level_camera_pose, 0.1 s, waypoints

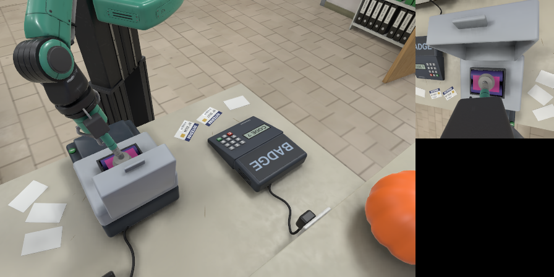R -169 504 373, 30 95 -2, -74 21 -64, 0. Camera 659, 2 74 67, 100 -3 0
R458626343530595498426521436000

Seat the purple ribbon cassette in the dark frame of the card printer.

R458626343531595496426522436000
